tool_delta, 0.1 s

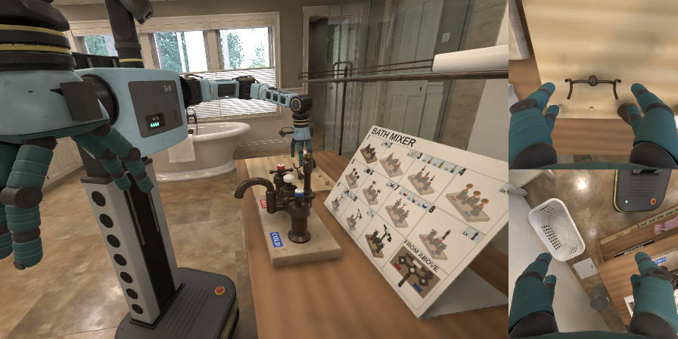R -187 112 213, 0 100 0, 29 0 96, 112, tips 19 -66 131, 19 66 131, -19 66 131, -19 -66 131. L 175 310 908, 0 100 0, -12 0 99, 105, tips 18 60 131, 19 -61 131, -19 -60 131, -19 60 131. Base. Camera 416, -2 36 93, 100 7 0

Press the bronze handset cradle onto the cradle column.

R500500500 L501500516500500500499t500500500i500500500m500499500r500500500 B500500500
